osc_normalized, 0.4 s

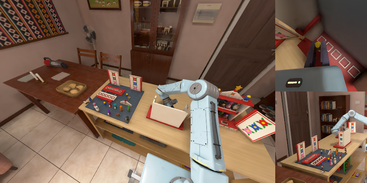R 500 111 104, -48 -66 -58, -80 59 0, 13. Base. Head 22 43. Camera 17 215 717, 68 27 -69, 37 -93 0

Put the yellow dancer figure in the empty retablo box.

[-0.084, -0.111, -0.024, 0.000, 0.000, 0.000, 1.00, 0.000, 0.000, 0.000, 0.000, 0.000]
